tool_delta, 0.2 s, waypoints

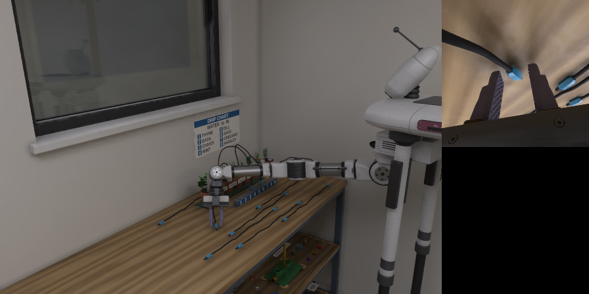R -43 780 1449, -2 88 -48, 100 1 -3, 32. Base. Camera 1660, -1 28 96, 100 3 0

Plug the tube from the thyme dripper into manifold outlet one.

R501501502 B500500500
